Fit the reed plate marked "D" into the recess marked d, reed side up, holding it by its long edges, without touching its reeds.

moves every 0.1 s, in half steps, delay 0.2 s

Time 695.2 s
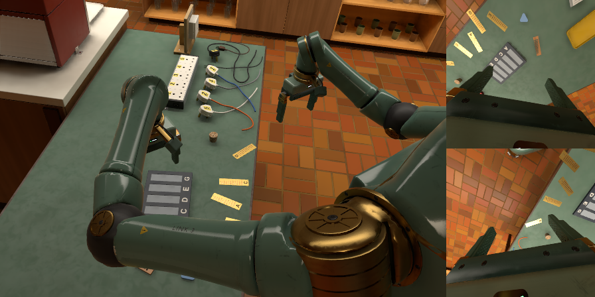C545 R568672468500600500416500446110e623640427 L473664399500600500416500446110e472620327

hold
R502498501503496499500 L498496499
R504498505505492498500 L495490497
R508498514512484500500e503512490 L487478490
R512498520521472500500 L478468486
R512498527531460497500 L471458482
R513494535538448494500 L467450481
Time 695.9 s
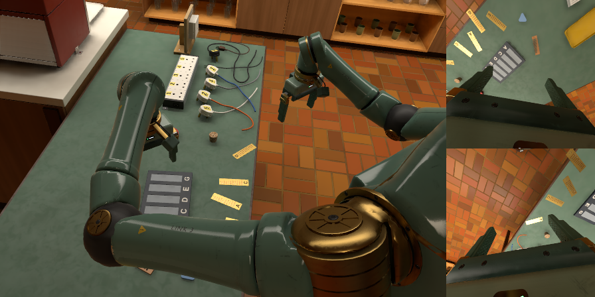C545 R569672470500600507421504439110e624641426 L471661398500600500416500446110e472619326

R513488537543442490500e527528481 L463446479
R510482535545442489500e530528480 L463446479
R508478534546442487500 L462446478
R506474531546444484500 L462446478
R504470530548446481500 L464446478
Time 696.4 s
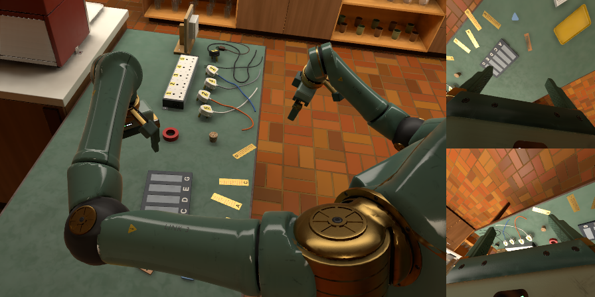C545 R572669480495591542460537416110e630647422 L461648393500600500416500446110e468611323

R502466529548448479500e548508497 L464446478
R501464526548448476500 L463446479
R501464523549450475500 L463448479
R501462523550452473500 L467454481
R500462521551454471500e555492504 L474460485
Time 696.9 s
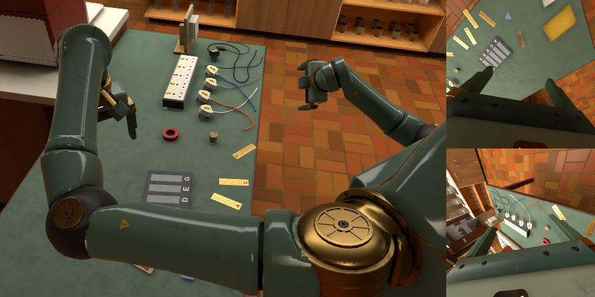C545 R572660487483567572512574434110e642651420 L451633388500600500416501446110e465602320

R498464520550456468500e556486506 L483472490
R499466518550458468500e556484506 L489482491
R498468512550458468500e556482506 L494490494
R495468509551458467500e558470515 Le499490497
R494468506552458465500e556464518
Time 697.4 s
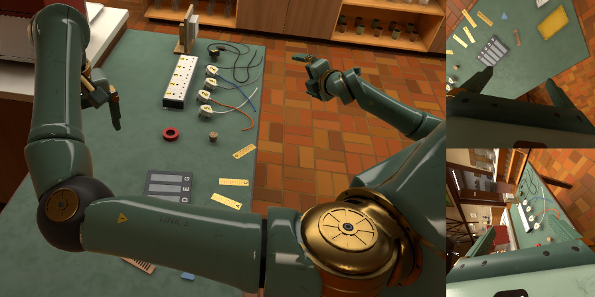C545 R572651493465538586553583485110e656649421 L445625385500600500416500446110e465596319

R494470503552458465500e551466515
R490472497551458467500e546466512
R490472494551458467500
R487472490554458466500
R486474488554460466500
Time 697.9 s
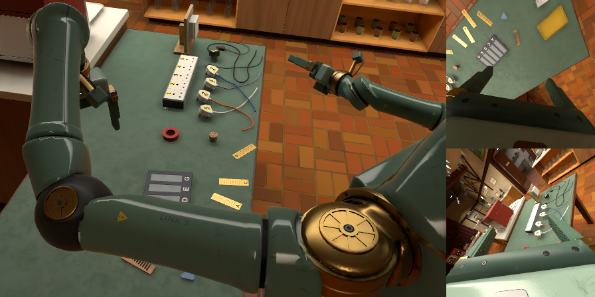C545 R570643493441513579571554544110e670640424 L445625385500600500416500446110e464595318

R486472485553462468500
R482470483554462469500
R480472482555462467500
R481474480557462468500
R483478481557464468500
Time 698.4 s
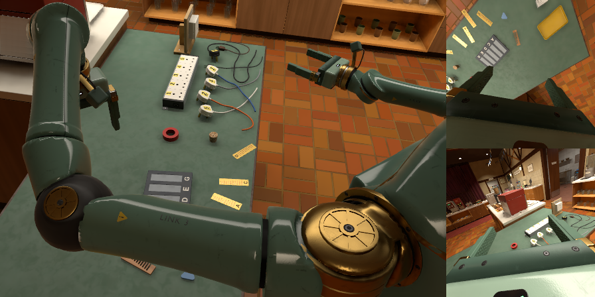C545 R565636489418501557557499582110e676631427 L445625384500600500416500446110e464595318

R484480484557466468500
R484484484557466468500
R486488485559468469500
R489492487562468468500e485492510
R490494490561470470500
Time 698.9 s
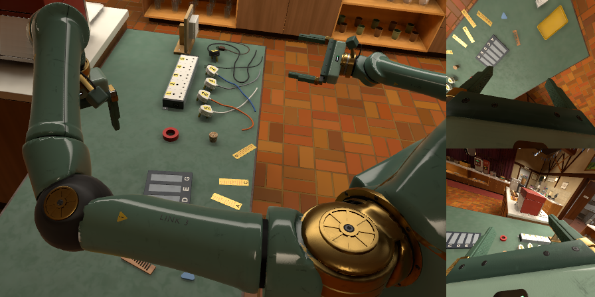C545 R561631485405506530521442579110e676624432 L445625384500600500416500446110e464595318

R492498491560470472500
R493500492561468473500
R494500490560466474500
R495502488561466477500
R497502489562466480500
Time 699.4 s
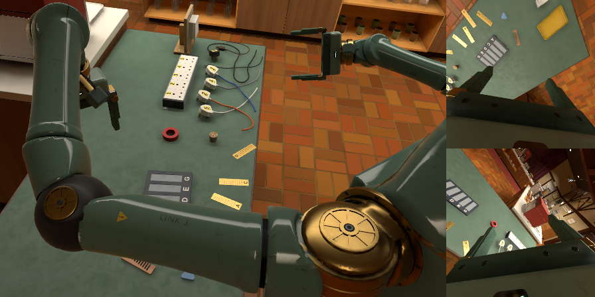C545 R558631482403522510482408534110e672623435 L445625384500600500416500446110e464595318

R498502487563462482500
R499502486561460486500
R499500486559458489500
R500500484559458492500
R501500482559456494500
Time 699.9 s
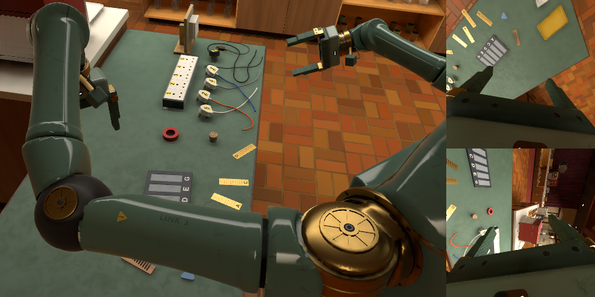C545 R557632479407537494466411470110e666622437 L445625384500600500416500446110e464594318

R501500482557454497500
R501500482556452499500
R502498485549456502500
R503498486541464505500
R503500490529474502500
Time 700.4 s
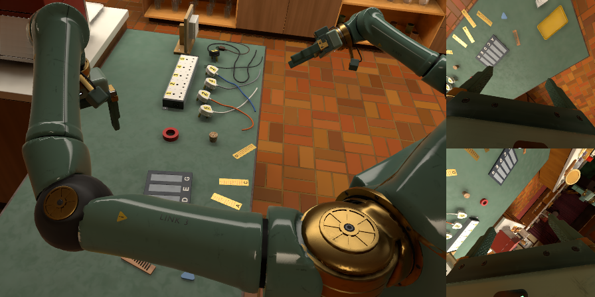C545 R558632475414548479488443419110e659621439 L445625384500600500416500446110e464594318

R502498492518484501500
R500498496509492500500
hold
hold
R503498499500500500500
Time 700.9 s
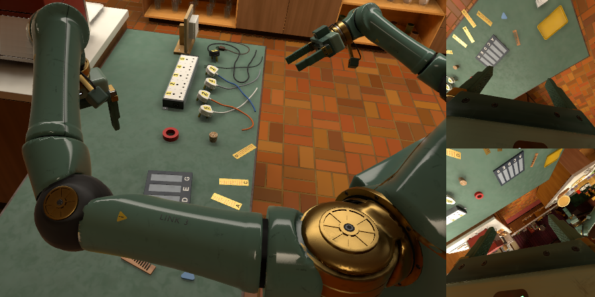C545 R558632473418551474504460408110e656621440 L445625384500600500416500446110e464594318

hold
R500500500
R500504500e501502503 L500504500e500500500
R500510500e501510503 L500510500e499502497
R500518500e501520503 L500518500e497508496
R499526497e499530502 L502526501e497516496
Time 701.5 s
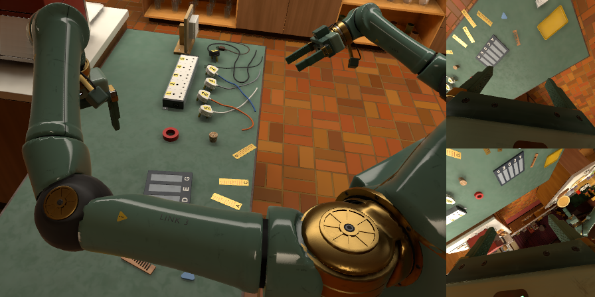C545 R558632473418551474504460408110e656621440 L445626385500600500416500446110e464594318

R501532498e499538502 L502532501e495524497
R500538500e499542502 L500538500e495530497
R500546500e499546502 L501546498e496534495
R500550500e501546503 L501550498e496536495
R501548498e501546503 L500546500e495538497
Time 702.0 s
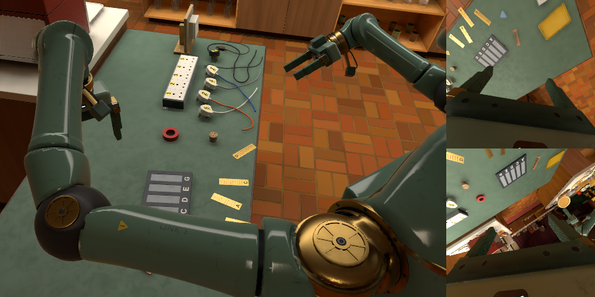C545 R558640473418551474504460408110e656630440 L445634385500600500416500446110e463600317

R501542498e501544503 L500540500e496536500
R500534500e500540504 L500534500e496532500
R500534500e502540505 L501536498e496534500
R501538498e502542505 L501540498e494536499
R501540498e502542505 L500538500e494536499
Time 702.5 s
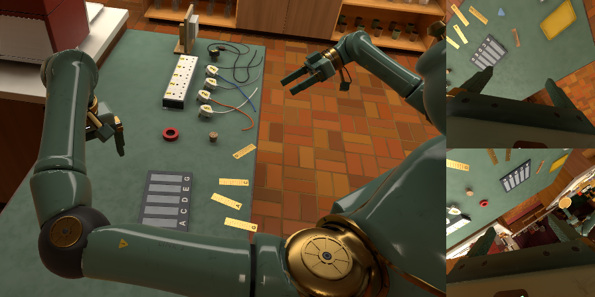C545 R558652473418551474504460408110e657642441 L445646385500600500416500446110e462609316

R500538500e502540505 L500536500e495536502
R502536501498500499500e501538507 L501536498e495536502
R501536498e502540505 L501536498e494536499
R501536498e503542506 L500536500e493534501
R500542500e503544506 L500542500498500499500e493538501
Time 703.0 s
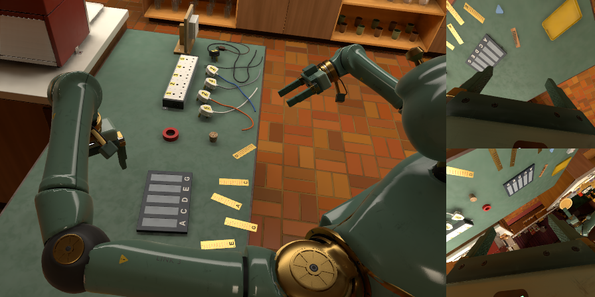C545 R558663473418551474504460408110e657653442 L445656385500600500416500446110e461619316

R500542500e503546506 L502542501e493540501
R500544500e503546506 L500544500e492542498
R501542498e503546506 L501542498e492542498
R501542498e503546506 L501542498e492542498
R500542500e503544506 L500542500e492542498
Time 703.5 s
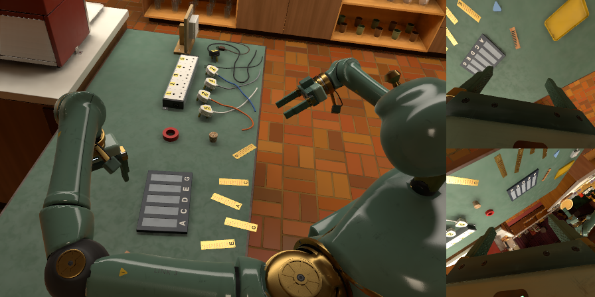C545 R558674473418551474504460409110e658665444 L445667385501600499416500446110e459629316

R500542500e503544506 L500540500e492542498
R501538498e502542508 L500538500e492538498
R501540498e505544507 L501540498e492540498
R500542500e505544507 L501544498e492544498
R500542500e504544509 L500542500e491542500
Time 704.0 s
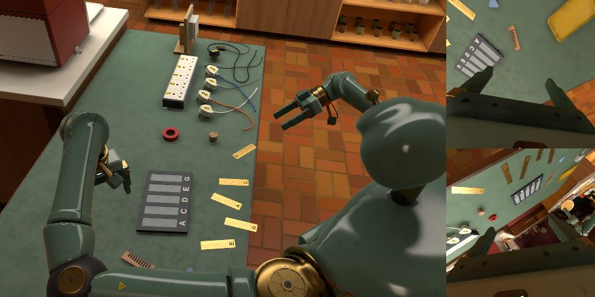C545 R558686473418551474504460409110e659677446 L445679385501600499416500446110e457640315

R500540500e504544509 L500540500e491542500
R501544498e505546507 L501544498e491544500
R501542498e505544507 L501542498e492544498
R501540498e504544509 L501540498e492542498
R501540498e504544509 L502540501e491542500
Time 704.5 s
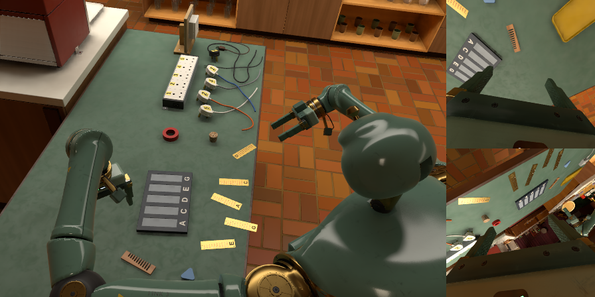C545 R558697473418551474504460409110e661688448 L445690385501600499416500446110e455652315

R500542500e504544509 L502540501e491542500
R500540500e504542509 L500540500e492544498
R501538498e504540509 L501540498e492542498
R502538497e507540508 L501540498e492542498
R501538498e506540510 L501538498e492542498
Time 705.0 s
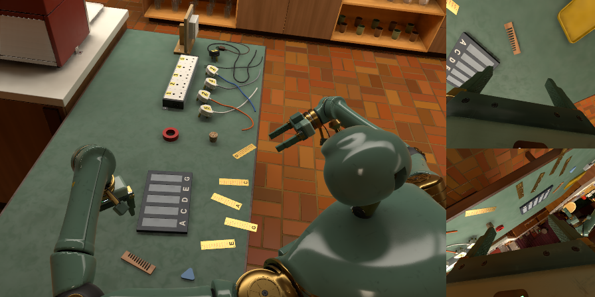C545 R558708473418551474504460409110e662700450 L445702385501600499416500446110e452663315

R501534498e505540512 L501534498e492542498
R501526498e505536512 L501526498502500501500e492538498
R501518498e504524509 L501518498e494528499
R501510498502498501500e503512504 L501512498e497516501
Re502504501 L501504498
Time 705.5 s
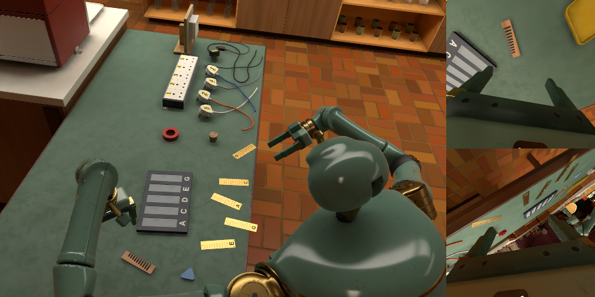C545 R558718473418551474504460409110e664711453 L445711385500600500416500446110e450674314

hold
hold
hold
R496502503502496501460
R491502508506492501460 L501500498
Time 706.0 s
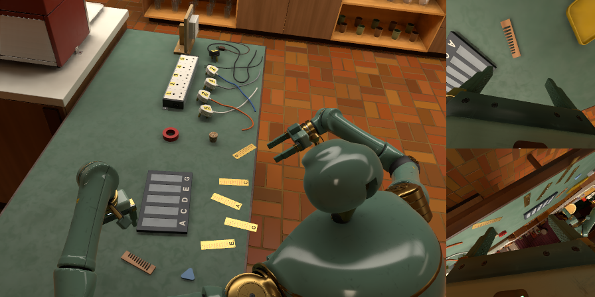C545 R558719473418551474505460408110e664712454 L445713385500600500416500446110e450677314

R480506523512484502460
R470508533517476503471
R464512539517472503500
R463512541519470504500
R463514541519472504500
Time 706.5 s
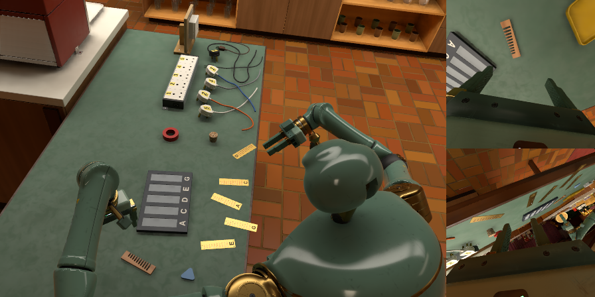C545 R553721478421552467519470407042e656714457 L445713385500600500416500446110e450677314

R465514542520472502500
R467518539520472502500
R470520536520472502500
R476522530520474502500
R480522523519474504500
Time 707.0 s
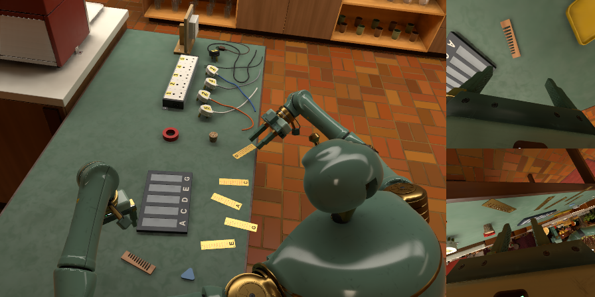C545 R544725489431557455545486412042e634711463 L445713385500600500416500446110e450677314

R489520515517476503500
R495518509513482501500
R498512503509488500500
R500508500506494501500
hold
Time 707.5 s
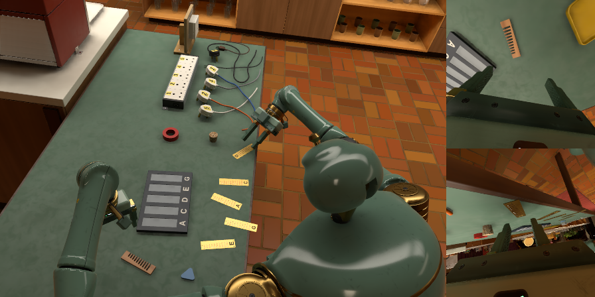C545 R540730494440562450563499423042e618705464 L445713385500600500416500446110e450677314

hold
hold
hold
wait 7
R497500496500498500494
R493506492
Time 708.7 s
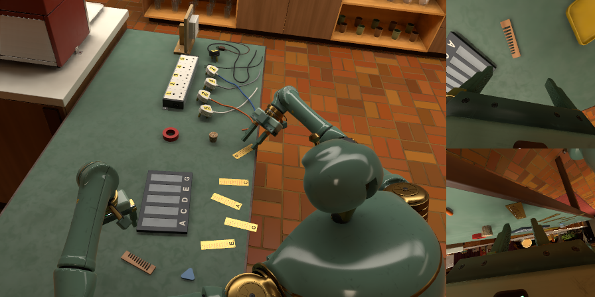C545 R540731494440563450564500424042e617705464 L445713385500600500416500446110e450677314

R488514489
R487520486500498500500
R492518491
R496514495
R499510497
